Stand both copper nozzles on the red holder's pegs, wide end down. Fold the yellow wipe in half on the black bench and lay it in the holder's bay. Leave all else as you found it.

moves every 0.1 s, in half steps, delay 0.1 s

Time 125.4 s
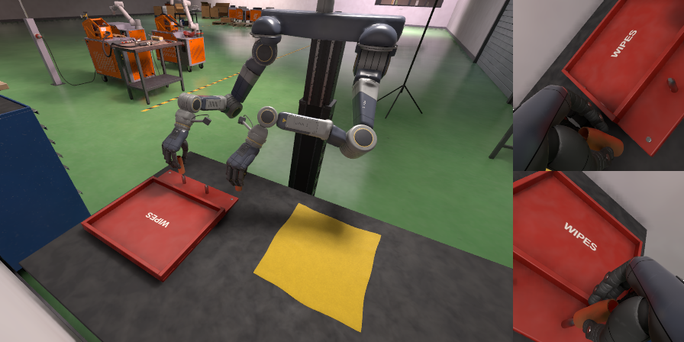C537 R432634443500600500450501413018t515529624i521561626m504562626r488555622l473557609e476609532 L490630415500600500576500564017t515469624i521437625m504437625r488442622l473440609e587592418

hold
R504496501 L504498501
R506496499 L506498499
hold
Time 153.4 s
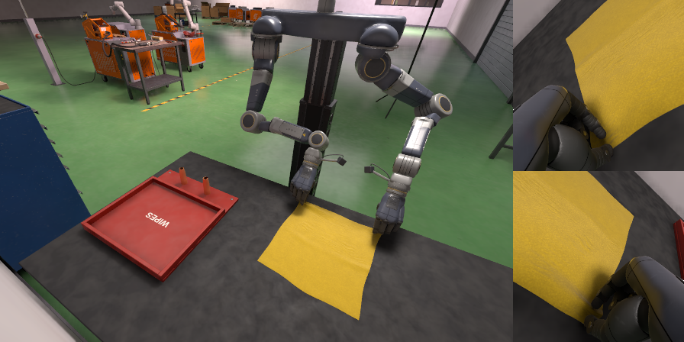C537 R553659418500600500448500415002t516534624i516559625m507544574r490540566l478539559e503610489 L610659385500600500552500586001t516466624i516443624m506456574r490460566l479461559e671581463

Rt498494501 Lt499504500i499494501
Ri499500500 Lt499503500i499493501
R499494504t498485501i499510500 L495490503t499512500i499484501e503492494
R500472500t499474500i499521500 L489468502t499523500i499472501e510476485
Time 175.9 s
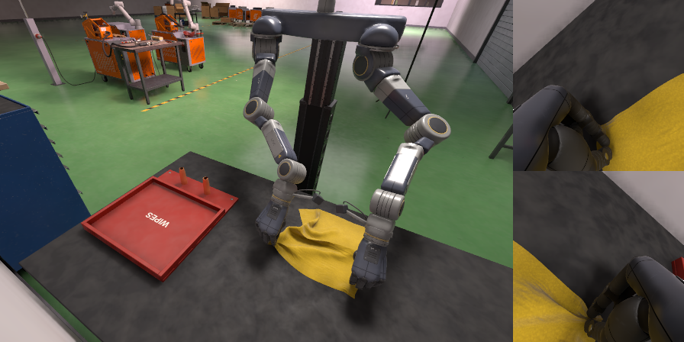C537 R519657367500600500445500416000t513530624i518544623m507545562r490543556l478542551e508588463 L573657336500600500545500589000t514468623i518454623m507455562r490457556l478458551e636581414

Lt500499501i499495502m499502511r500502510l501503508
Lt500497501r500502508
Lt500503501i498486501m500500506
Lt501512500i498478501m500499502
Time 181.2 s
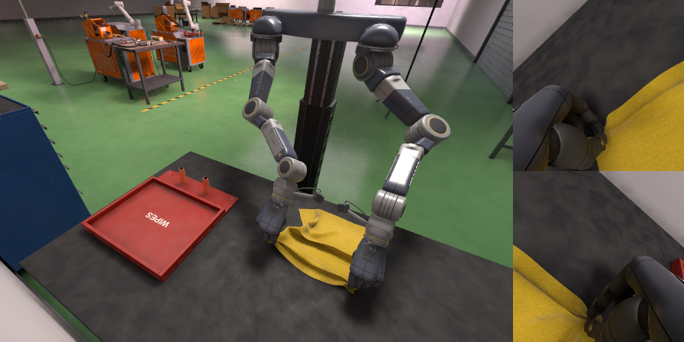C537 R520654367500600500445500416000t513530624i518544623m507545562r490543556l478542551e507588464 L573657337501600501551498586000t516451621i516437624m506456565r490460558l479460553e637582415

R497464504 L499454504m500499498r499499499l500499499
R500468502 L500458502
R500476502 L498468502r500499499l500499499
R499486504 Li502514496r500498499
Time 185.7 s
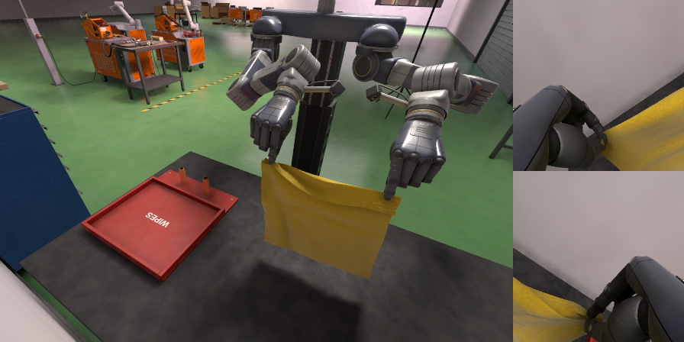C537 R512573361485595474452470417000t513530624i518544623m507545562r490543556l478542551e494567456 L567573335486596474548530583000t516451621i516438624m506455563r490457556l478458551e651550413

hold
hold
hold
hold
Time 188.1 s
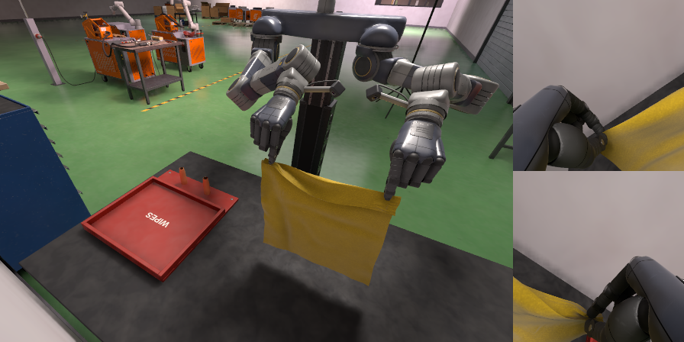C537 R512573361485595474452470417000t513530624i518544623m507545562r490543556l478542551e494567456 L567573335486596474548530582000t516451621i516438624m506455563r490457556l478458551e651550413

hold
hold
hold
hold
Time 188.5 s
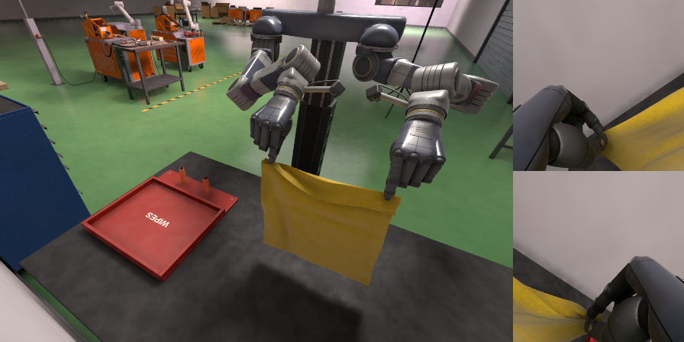C537 R512573361485595474452470417000t513530624i518544623m507545562r490543556l478542551e494567456 L567573335486596474548530582000t516451621i516438624m506455563r490457556l478458551e651550413

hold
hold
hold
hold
R499520506e493506505 L501520504e500506500
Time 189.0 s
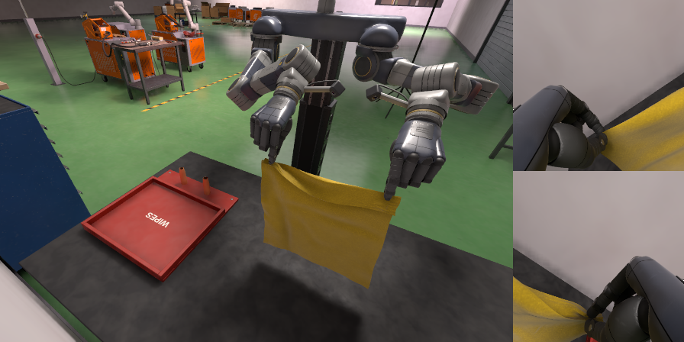C537 R512573361485595474452470417000t513530624i518544623m507545562r490543556l478542551e494567456 L567573335486596474548530582000t516451621i516438624m506455563r490457556l478458551e651550413

R499542506 L503542505e503518505
R504556513502498498500 L506556511500498500500e507532509
R511560522 L509560520502498500500e512532514
R517560535505500497500 L517560533504500499500e519532521
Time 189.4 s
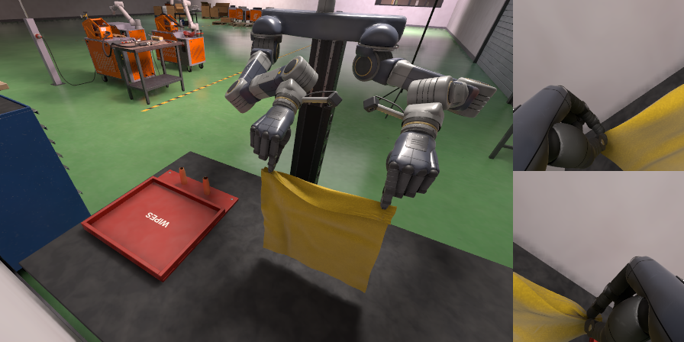C537 R512581362486596475452471417000t513530624i518544623m507545562r490543556l478542551e492571458 L568581335486596474548529583000t516451621i516438624m506455563r490457556l478458551e652554414

R525558549507500497500 L527558549507500497500
R529556557507500497500 L531556558507500495500
R531556560507500495500 L533554560507500495500
R533556560509500495500 L531554560509500495500e530522539
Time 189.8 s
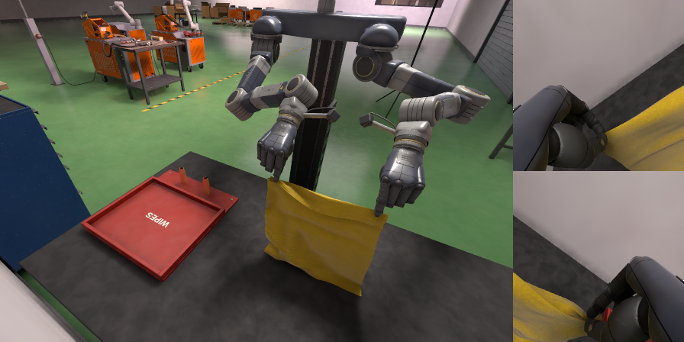C537 R518594371488597479452475416000t513530624i518544623m507545562r490543556l478542551e492581463 L574594345488597478548525584000t516451621i516438624m506455563r490457556l478458551e658561421

R533556560509500495500 L531556560509500495500e528520541
R531554560509500495500 L531556558509500495500e526522543
R531554560509500495500 L533554558509500495500e523524544
R531554560509500495500 L533554560507500495500e523522548
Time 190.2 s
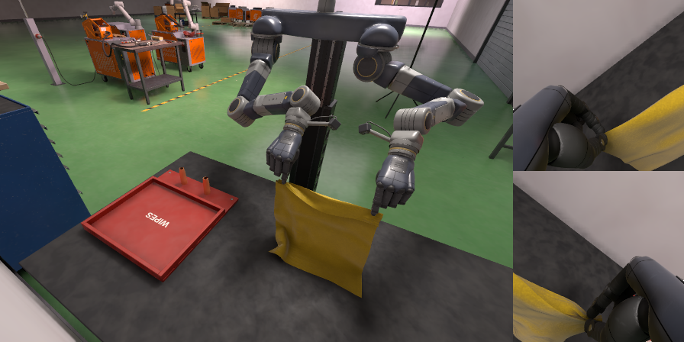C537 R525607384491598484451482414000t513530624i518544623m507545562r490543556l478542551e492591469 L581607357491598484548518585000t516451621i516438624m506455563r490457556l478458551e665567431

R531552558507500495500 L531554558507500495500
R527544549507500497500 L525544549507500495500
R520536540507500497500 L518534537507500497500
R511518522 L511518522
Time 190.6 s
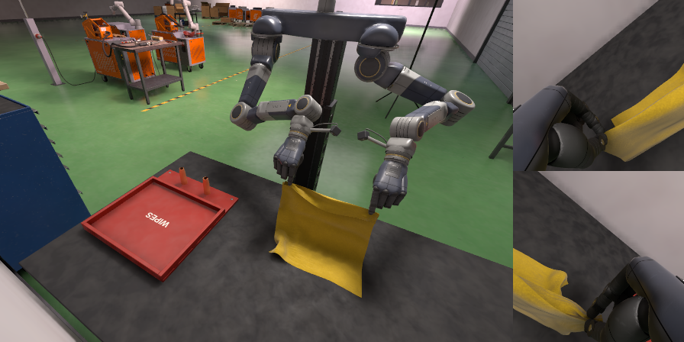C537 R532618396494599490451488414000t513530624i518544623m507545562r490543556l478542551e494598476 L588618369494599489549512586000t516451621i516438624m506455563r490457556l478458551e669571442

hold
R498500502 L500498502500502498500
hold
hold
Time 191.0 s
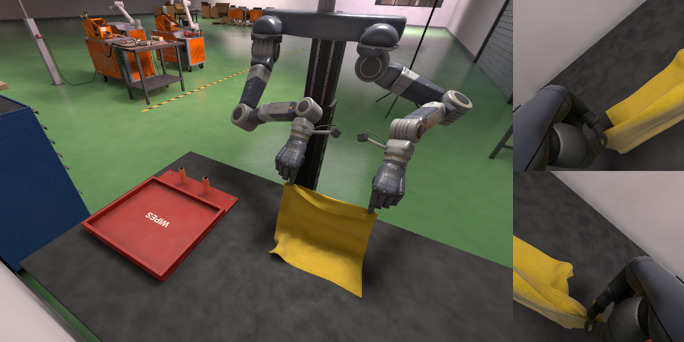C537 R533621399495600491451490413000t513530624i518544623m507545562r490543556l478542551e495600477 L589621372495599491550510586000t516451621i516438624m506455563r490457556l478458551e670572444

hold
hold
hold
hold
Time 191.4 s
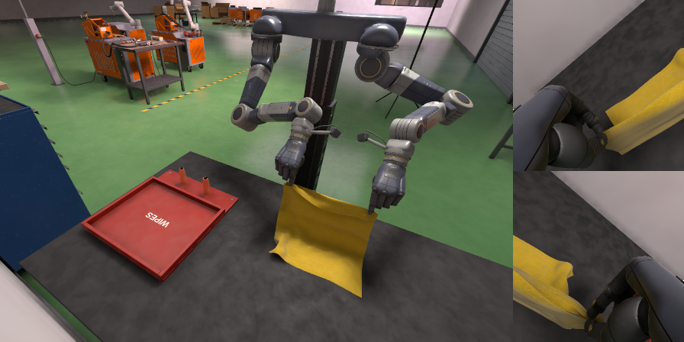C537 R533621399495600492451490413000t513530624i518544623m507545562r490543556l478542551e495600477 L589621372495599491550510586000t516451621i516438624m506455563r490457556l478458551e670572444

hold
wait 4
R507516507 L507516509
R513536510502502498500e503508507 L513536510502498498500
R508548499504502499500 L511546498505498497500
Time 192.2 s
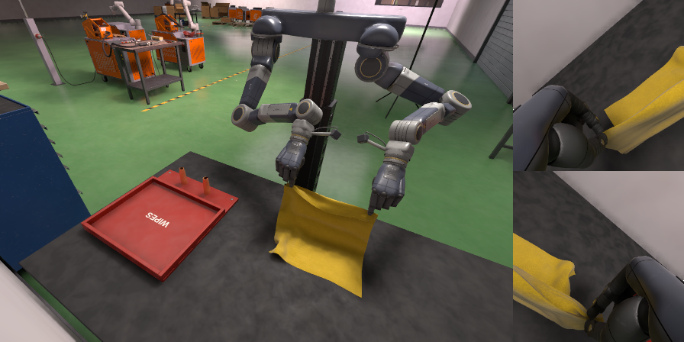C537 R534624399496600492451491413000t513530624i518544623m507545562r490543556l478542551e495600478 L590624373495600491550510586000t516451621i516438624m506455563r490457556l478458551e670573445

R499548482505500497500 L501548480505500497500
R484542459507500497500 L486542459507500497500
R473534443507500497500 L474534445507500495500e462498431
R467532440505500495500 L467532440507500495500e457496428
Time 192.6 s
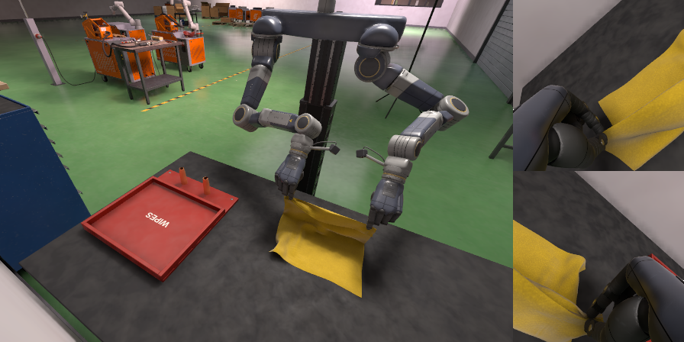C537 R533634393497600497450496414000t513530624i518544623m507545562r490543556l478542551e496600477 L589634366498600496549504587000t516451621i516438624m506455563r490457556l478458551e667576441

R469536442505500495500 L469534440507500497500e452502436
R470540447507500495500 L472540447507500497500e450504443
R471544451505500495500 L475544451505500497500
R476544458505500497500 L476544458505500497500
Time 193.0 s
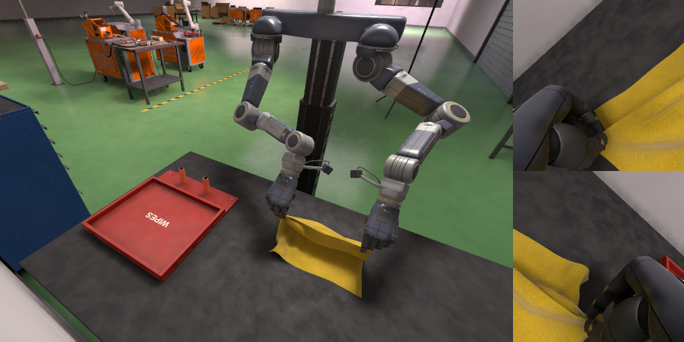C537 R527643380501600502450503414000t513530624i518544623m507545562r490543556l478542551e498595471 L583643353501600502550498587000t516451621i516438624m506455563r490457556l478458551e657576426

R478542462505500497500 L479542464505500497500
R481538469 L482538471
R485534477500500498500 L486534475500498498500
R488530484502500498500 L489530482502498498500
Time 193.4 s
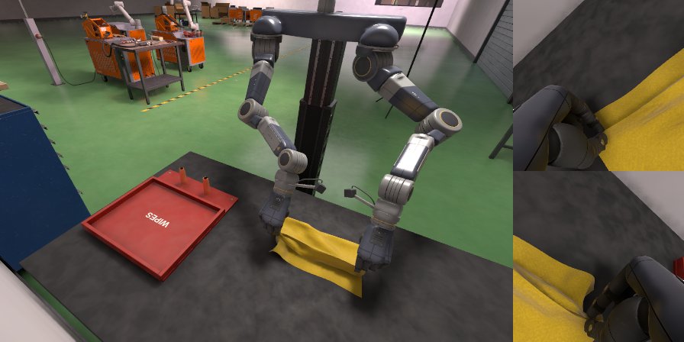C537 R522653372503600506450507414000t513530624i518544623m507545562r490543556l478542551e503591466 L579652345503600506550494587000t516451621i516438624m506455563r490457556l478458551e646578419

R488524486 L490526486502500498500
R493514493 L493514493
hold
L500498502
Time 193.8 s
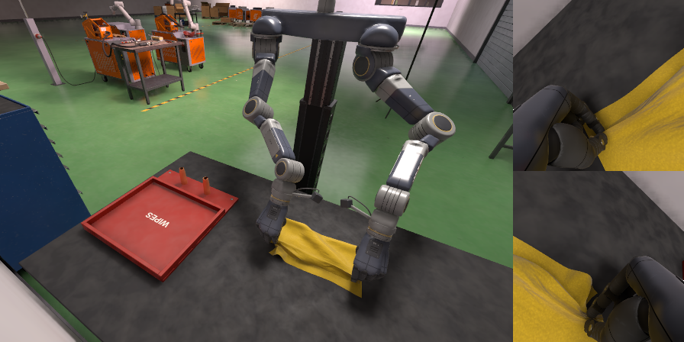C537 R521657369504600507450508414000t513530624i518544623m507545562r490543556l478542551e507587463 L577657342504600507549492587000t516451621i516438624m506455563r490457556l478458551e640580416

hold
hold
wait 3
R500496502t503517495i502488494m500500501 L499496504t501490496i502513496l500500501
Rt502510497i500500499m500499504r500499502l500499501 L499494504t501501500i501507498m500500503r500501502l500500502
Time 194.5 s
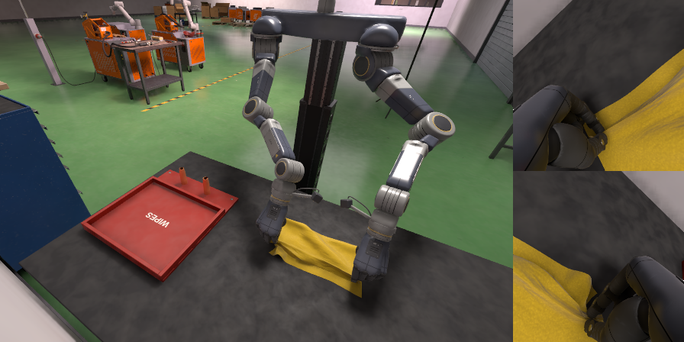C537 R521657369504600507450508414000t513530624i518544623m507545562r490543556l478542551e507588463 L577657342504600507549492587000t516451621i516438624m506455563r490457556l478458551e640580416

R499494504t502499499i497520503m500500507r500498506l501498505 Lt500517503i500498500m500503506r500502507l501502506
R499494504t502494500i498518501m500499509r500498509 L500494502t499524503i499494501m500500507r500502506l501502505
R497494504t501490501i497523501m500499508l500499503 Lt499523502i499492501m500500505
R499492504t500494501i499512500m500499504l500500502 L499492504498500500500t499512501m500500503r500500502l500500502
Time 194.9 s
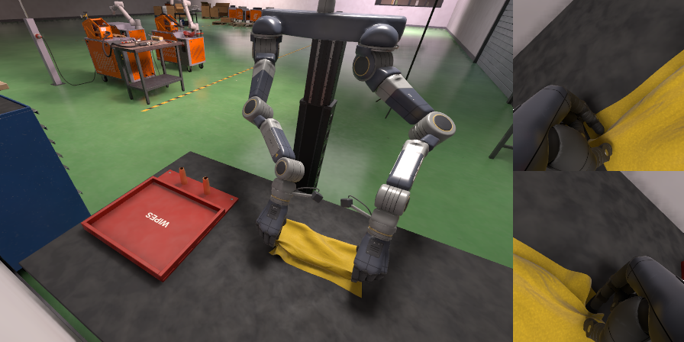C537 R521657369504600507450508414009t515528624i516560625m507544571r490540563l479540556e507588463 L577656342504600507549492587008t515468624i515434625m506457569r490459562l479460556e640580416

R499476504496500501500i499506501m499500502r500500502 L499476504496500501500t500504500m500500502r500500502e512488502
R502460511491498505500l500500502 L503460509491500505500m500500502r500500502l500500502e525486508
R515458531487498508500l500500502 L512458526487500508500m500500502r500500502e546496530
R528466553484500510500 L523466548482502509500m500500502
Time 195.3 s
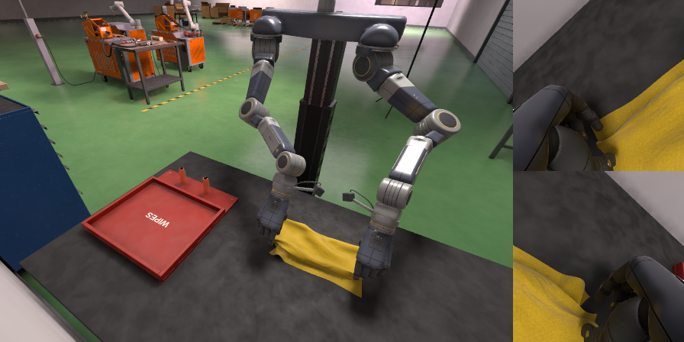C537 R521651370501600502450502413018t515524624i515570626m506543574r490540566l478540558e504589465 L578651343501600502549498587018t515476624i515430625m506457572r490459564l478460558e644578417

R539480571484500510500e474544547 L530480564482502509500m500500502l501500501
R546494580485500508500l500499501e482544550 L533494572487500508500r500501501
R546502580487500508500 L531500572487500508500l500501501
R541502575487500508500 L530502566487500508500
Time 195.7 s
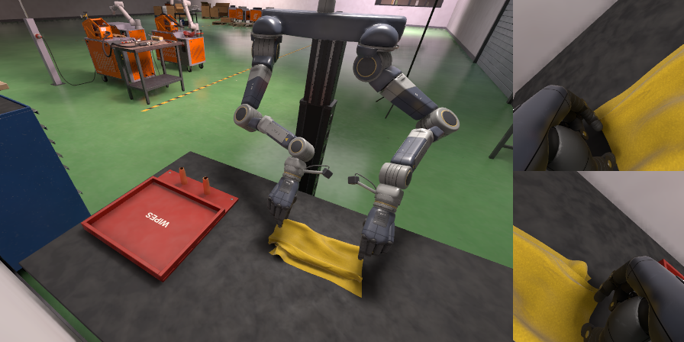C537 R530647385494599490451488414018t515524624i515570626m506543574r490540566l478539559e498599475 L584647356495599490549512586018t515476624i515430625m506457574r490460566l479460559e657583432

R533500560489500504500 L524500554491500507500
R525500545493500503500 L518500539493500503500
R512502524 L509500522
R503502509 Ll501500500
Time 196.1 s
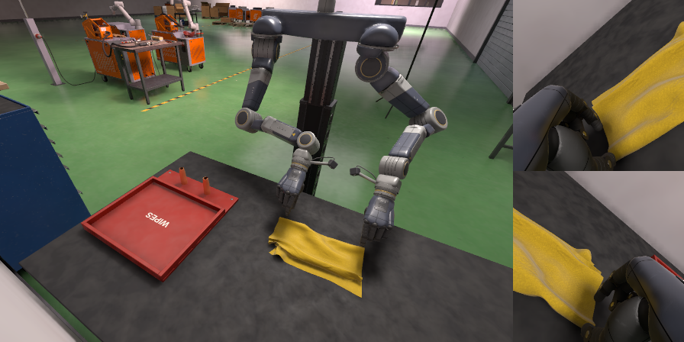C537 R536647396491598483451480415018t515524624i515570626m506543574r490540566l478539560e498606484 L589648366491598482549520585018t515476624i515430625m506457574r490460566l478461560e663589450

R500500502500500500500
hold
R498498500 L498498500
R488500484507500497500 L492500487507500497500
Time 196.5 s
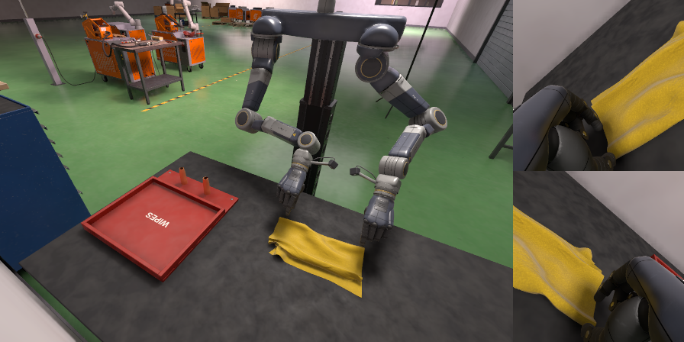C537 R536648396491598483451480415018t515524624i515570626m506543574r490540566l478539560e498607485 L589648366491598483549520585018t515476624i515430625m506457574r490460566l479461560e663589451

R476502462513500494500 L483502469513500494500
R465502440520500489500 L474504447520500489500e472458396
R459502427525500486500 L466504436522500487500e454448381
R456502422525500486500 L462502431525500486500
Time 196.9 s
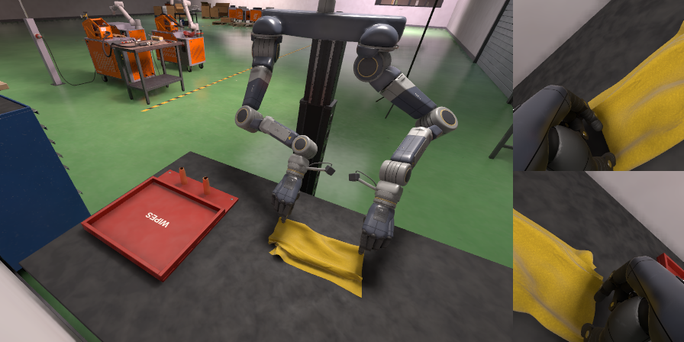C537 R532648389495600492450491414018t515524624i515570626m506543574r490540566l478539560e499602478 L586649360495600492549509586018t515476624i515430625m506457574r490460566l479461560e659584437

R457500426523500485500 L466500436525500486500
R466500444518500489500 L470498449518500489500
R476498460513500492500 L477498466513500494500
R487498482 L488498484507500497500
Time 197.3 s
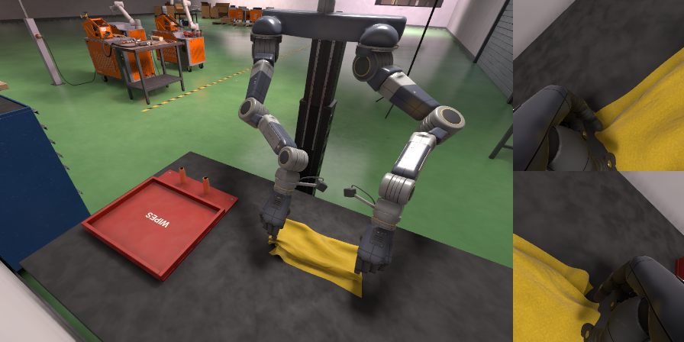C537 R524649373505599510450511414018t515524624i515570626m506543574r490540566l478539560e503589465 L579650346505599510549489586018t515476624i515430625m506457574r490460566l479461560e645575416

R496496497500500498500
hold
hold
R497502506t500496500i500503499 L497500508500500498500t500505500i500495500
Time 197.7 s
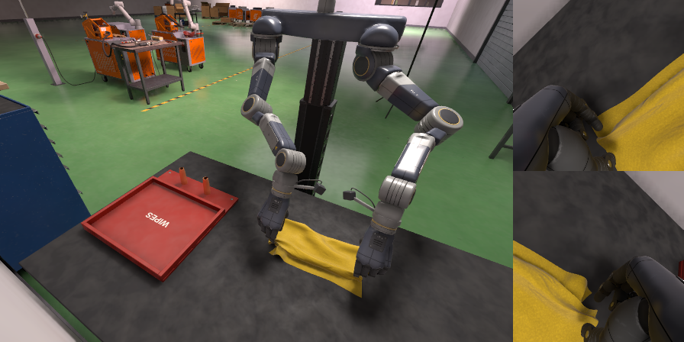C537 R522649370508599513451515414018t515524624i515570626m506543574r490540566l478539560e506585462 L578650344507599513549485586018t515476624i515430625m506457574r490460566l479461560e641574413

R495506505500500500500t500488500i500511499 L492500511t500514500i500487500
R495508505502500498500t500486500i500514500 L490500511502500498500t500514500i500487500
R495506505t500489500 L492500511i500491500
R497504506 L492500511502500498500
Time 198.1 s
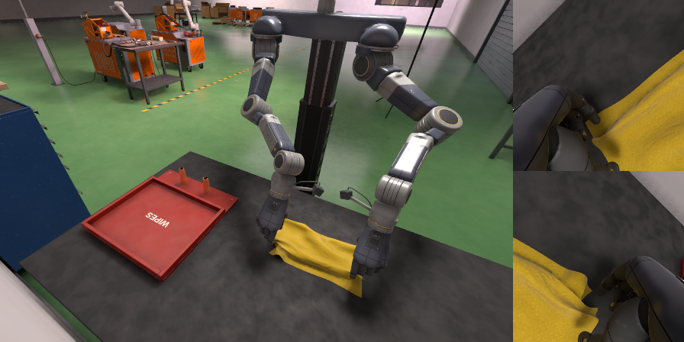C537 R521651371508599514451517415035t515513624i515582625m506544574r490540566l478539560e506585462 L576650345508599514549484586036t515488624i515418625m506457574r490460566l479461560e640574413

R497506506502500498500 L492500513
R497506506 L492500513502500498500
R495504505 L492502513502500498500
R495506507502500498500 L492500513e493494493
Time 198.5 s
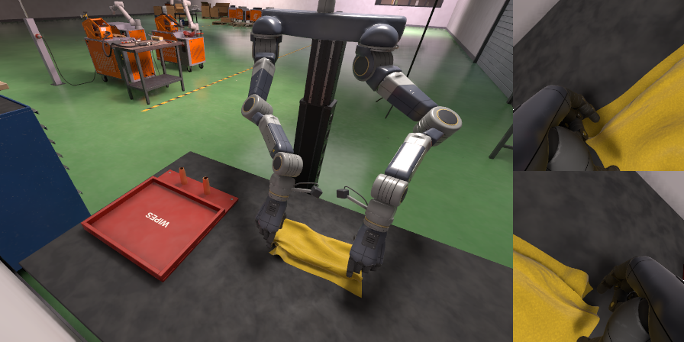C537 R521652371509598516451518415040t515509624i515584626m506544574r490540566l478539560e506585462 L575651347509598516549482585039t515491624i515416625m506457574r490460566l479461560e640575412

R495506505 L492500511502500498500
L495498507
hold
hold
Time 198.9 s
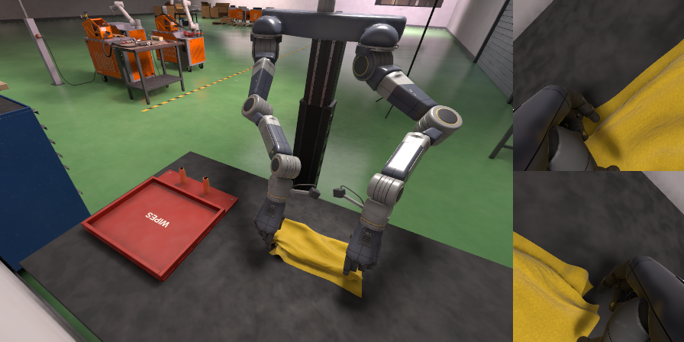C537 R520654372510598517451519415040t515509624i515584626m506544574r490540566l478539560e506585461 L573651349510598517549480585039t515491624i515416625m506457574r490460566l479461560e639574412

hold
R501506504 L501504504
R506514503 L503510507
R510512502 L504512511
R511504498 L506510513498502500500
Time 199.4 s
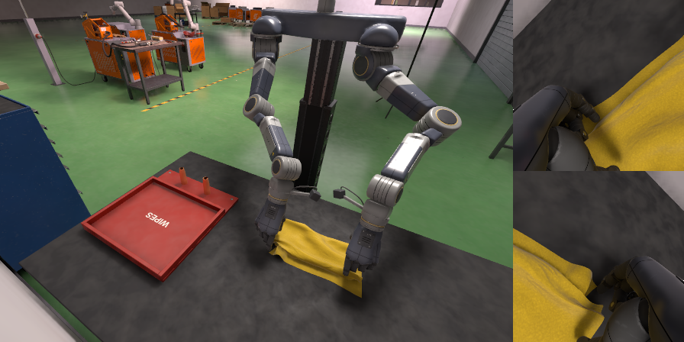C537 R521656371510598517451519415040t515509624i515584626m506544574r490540566l478539560e508585461 L574653349510598517549480585039t515491624i515416625m506457574r490460566l479461560e639574412

R511500498 L506510513
R506500501502500500500 L506510511
R504500503 L504510511
R500502502 L502510511
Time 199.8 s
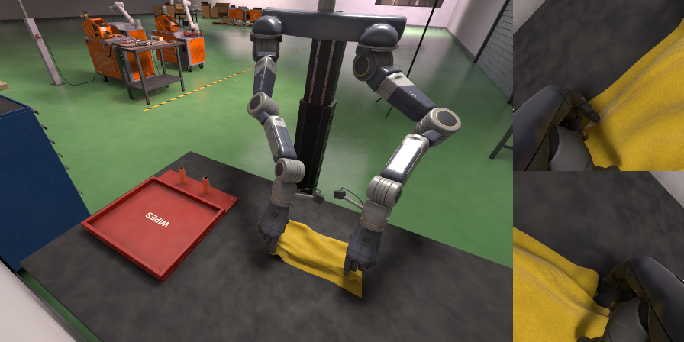C537 R523656370510598518451520415040t515509624i515584626m506544574r490540566l478539560e512582459 L576655351510598516549481585039t515491624i515416625m506457574r490460566l479461560e641576414

R499504504 L502508511
R499502504 L503506509
R499502506 L501504504
hold
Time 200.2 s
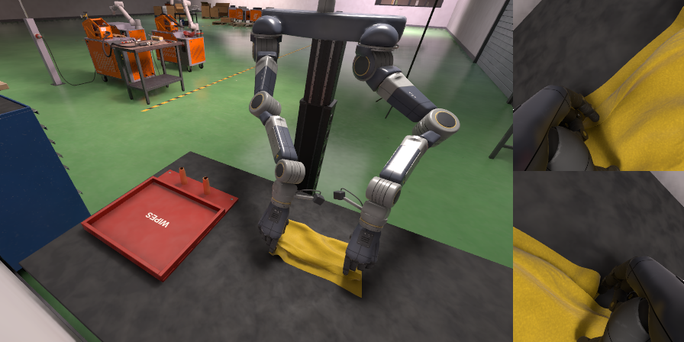C537 R523657370509598517451520415039t515509624i515583626m506544574r490540566l478539560e513581459 L576657353510598516550481585040t515491624i515415625m506457574r490460566l479461560e641577415

R492502509i500501500
R486502512
R481502515 Li500501500
R481502517i500501500
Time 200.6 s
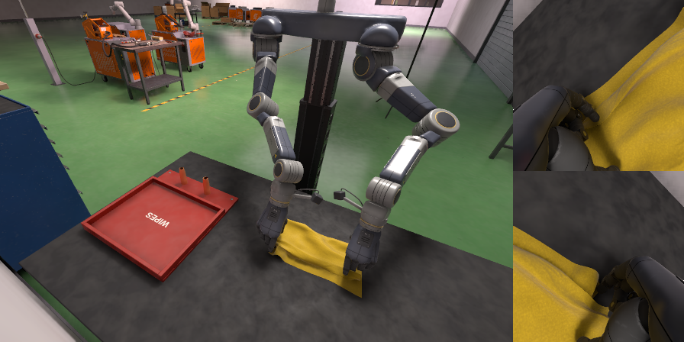C537 R522657371510598517451520415040t515509624i515584626m506544574r490540566l478539560e511583460 L576657352509598516550482585040t515491624i515415625m506457574r490460566l479461560e641577415

R481502517 Li500501501
R481502515
R488502512
Ri499501499 Li500501500
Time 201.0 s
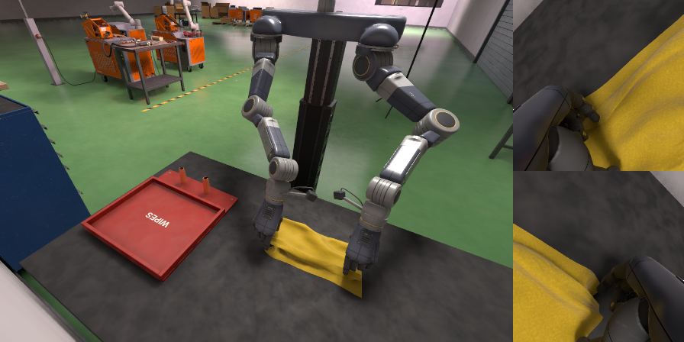C537 R519657373510598517451519415040t515509624i516584626m506544574r490540566l478539560e506586462 L576657352509598516550482585040t515491624i515416626m506457574r490460566l479461560e641577415

Ri499501499
hold
R497500506i499501500
hold
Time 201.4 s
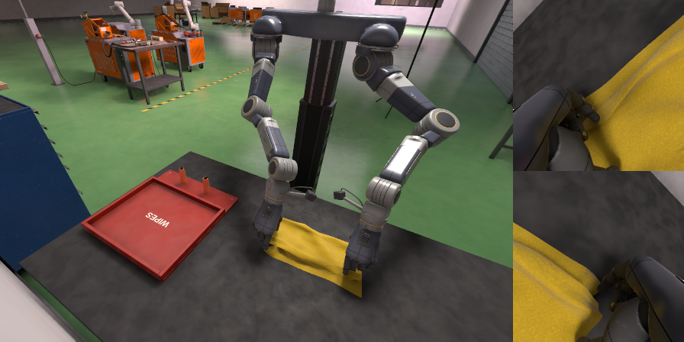C537 R519657373509598517451520415040t515509624i515585625m506544574r490540566l478539560e506587463 L576657352509598516550482585040t515491624i515416626m506457574r490460566l479461560e641577415

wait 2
Ri499500501
R499494504 L501502504502498498500
R501482506 L501504504505498497500
R507474507 L499504504505498497500
